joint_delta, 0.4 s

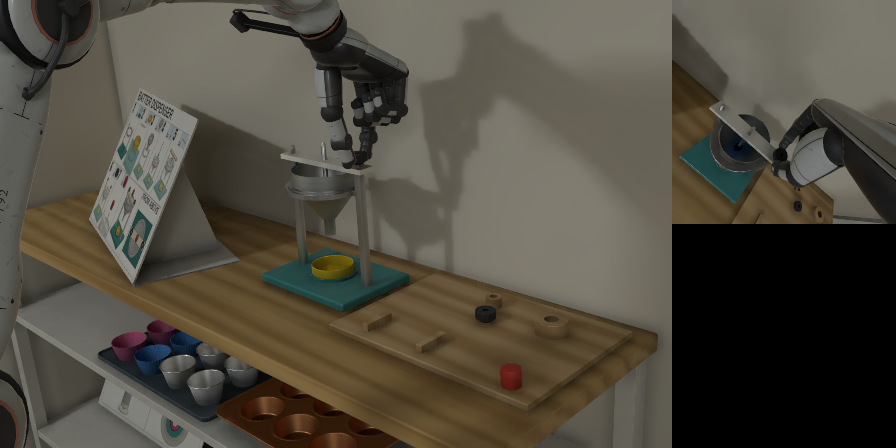R joints -37 22 75 -20 54 -6, 631 438 234, 1 0 -100, 86 51 1, 12, tips 20 43 177, 22 89 178, 9 63 99, -14 59 89, -30 57 80. Torso joints 490. Camera 171 -675 539, 33 88 -33, 92 -37 -8

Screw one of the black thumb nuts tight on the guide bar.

R499500499499502500504t488499500i512502500m500500500r500500500l500500500
